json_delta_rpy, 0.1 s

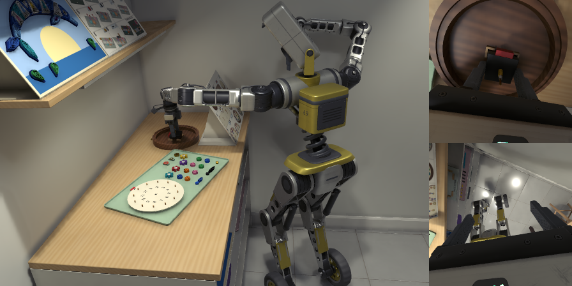R 359 -185 302, 0 0 -100, 0 -100 0, 110. L 492 468 43, 1 -7 -100, 83 -55 5, 55. Base. Camera -1215 955 823, 83 -34 -44, -41 -91 -7

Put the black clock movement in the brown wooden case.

{"left": {"position": {"x": -0.4, "y": 0.5, "z": -1.0}, "grip": 0.44}}
